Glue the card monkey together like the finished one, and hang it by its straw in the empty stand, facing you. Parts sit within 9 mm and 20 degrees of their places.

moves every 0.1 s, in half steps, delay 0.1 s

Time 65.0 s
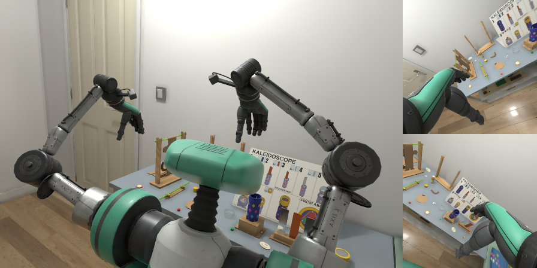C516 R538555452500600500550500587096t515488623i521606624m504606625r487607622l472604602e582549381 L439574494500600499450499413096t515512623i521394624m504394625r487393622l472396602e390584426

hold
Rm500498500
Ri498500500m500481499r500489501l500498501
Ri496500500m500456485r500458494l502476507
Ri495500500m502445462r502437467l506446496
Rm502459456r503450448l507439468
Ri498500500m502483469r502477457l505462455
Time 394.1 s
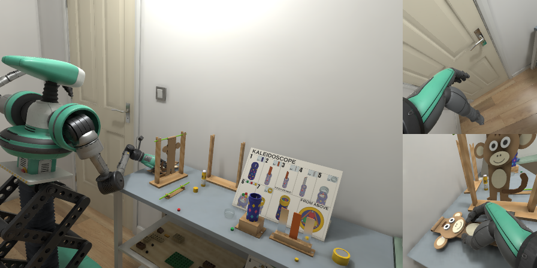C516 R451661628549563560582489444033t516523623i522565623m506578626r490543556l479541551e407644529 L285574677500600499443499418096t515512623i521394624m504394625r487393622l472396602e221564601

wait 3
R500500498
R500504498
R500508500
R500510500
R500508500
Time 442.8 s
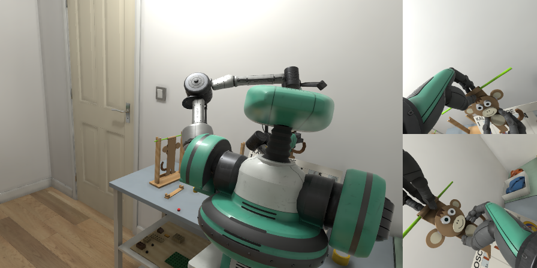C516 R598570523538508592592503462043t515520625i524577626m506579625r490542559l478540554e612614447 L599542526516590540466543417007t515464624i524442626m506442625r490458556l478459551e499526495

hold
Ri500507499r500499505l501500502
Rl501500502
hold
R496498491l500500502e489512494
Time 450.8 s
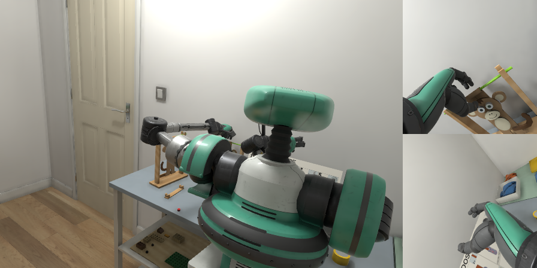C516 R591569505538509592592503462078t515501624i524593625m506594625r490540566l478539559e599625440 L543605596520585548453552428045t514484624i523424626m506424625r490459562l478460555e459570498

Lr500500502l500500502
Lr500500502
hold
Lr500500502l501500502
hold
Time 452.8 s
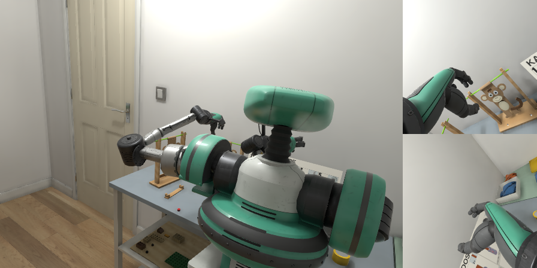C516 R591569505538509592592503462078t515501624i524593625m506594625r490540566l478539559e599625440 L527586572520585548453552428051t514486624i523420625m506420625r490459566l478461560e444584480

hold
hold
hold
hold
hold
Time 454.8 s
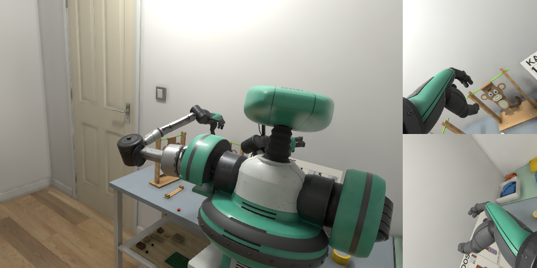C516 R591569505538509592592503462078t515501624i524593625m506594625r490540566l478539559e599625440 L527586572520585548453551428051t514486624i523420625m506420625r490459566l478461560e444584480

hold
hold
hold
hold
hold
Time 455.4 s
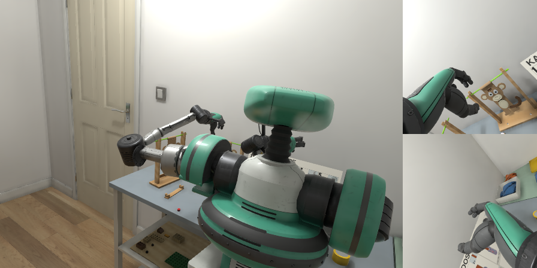C516 R591569505538509592592503462078t515501624i524593625m506594625r490540566l478539559e599625440 L527586572520585548453551428051t514486624i523420625m506420625r490459566l478461560e444584480

done
